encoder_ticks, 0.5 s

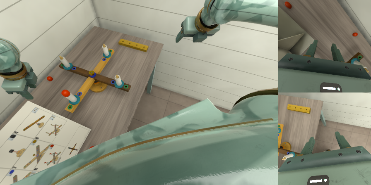R joints 79 83 -76 134 90 -97 -77, 412 -380 317, 47 -17 -86, -35 -94 -1, 68. L joints 87 46 -97 97 106 -112 -12, 490 309 214, 7 33 -94, 98 -20 0, 46. Torso joints 421. Base. Camera 99 -25 638, 43 -18 -89, -39 -92 0
2949,2994,1187,3572,3069,939,1167,68,3034,2568,947,3150,3249,769,1916,46,421,0,0,2048

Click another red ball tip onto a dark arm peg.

2949,2994,1187,3572,3069,939,1167,68,3013,2671,904,3153,3250,771,2082,46,421,0,0,2048
